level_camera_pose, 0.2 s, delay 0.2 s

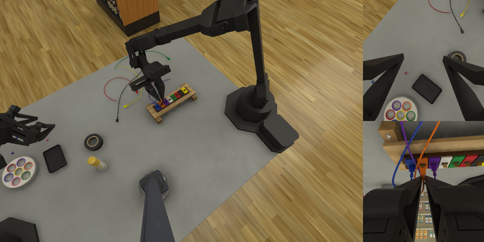R -75 572 371, 38 77 -52, 80 1 60, 5. L -438 519 249, 19 83 53, 93 2 -37, 66. Camera 647, 0 90 44, 100 0 0
R481643343538577448580501560005 L390630312519583553593502463066

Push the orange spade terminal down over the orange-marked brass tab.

R481645343538578449580500560005
